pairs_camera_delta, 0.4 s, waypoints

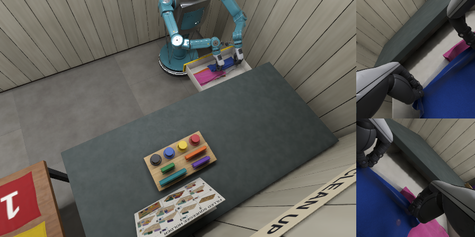R 326 -411 1609, -6 41 91, 48 81 -34, 0, tips 11 41 121, 20 44 123, 4 54 123. L 483 -467 1650, -6 41 91, -48 -81 34, 0, tips 17 -36 124, 21 -49 125, 6 -45 123. Base. Camera 2016, 6 -42 -91

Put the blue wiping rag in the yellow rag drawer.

R: position x=+6 y=+20 z=+10 rotation rx=-0.1 ry=+0.5 rz=-0.1 thumb thumb_x=+6 thumb_y=+18 thumb_z=-9 index index_x=-2 index_y=-16 index_z=-9 middle middle_x=+0 middle_y=-3 middle_z=-1 | L: position x=+5 y=+19 z=+11 rotation rx=-0.2 ry=+0.0 rz=+0.0 thumb thumb_x=+1 thumb_y=-27 thumb_z=-12 index index_x=-2 index_y=+20 index_z=-10 middle middle_x=-1 middle_y=+6 middle_z=-3
